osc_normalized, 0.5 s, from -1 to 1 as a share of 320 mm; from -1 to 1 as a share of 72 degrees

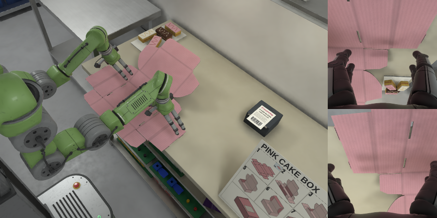R 571 -190 930, 11 1 -99, -2 100 1, 126, tips 19 -101 127, 18 102 129, -18 102 129, -18 -103 129. L 596 187 942, 34 0 -94, -3 100 -1, 126, tips 18 75 146, 18 -76 145, -18 -76 145, -18 76 145. Base. Camera 64 -734 1958, 41 45 -79, 75 -66 2

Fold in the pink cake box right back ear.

[0.245, -0.345, 0.017, 0.004, -0.118, 0.008, -1.00, 0.000, 0.000, 0.000, 0.000, 0.000, 0.000, 0.000, 0.000, 0.000, 0.000, 0.000, 0.000, -0.136, -0.299, 0.017, 0.010, -0.002, 0.014, -1.00, 0.000, -0.006, 0.003, 0.000, 0.002, 0.003, 0.000, 0.002, 0.004, 0.000, -0.002, 0.004, 0.000, 0.000, 0.000]
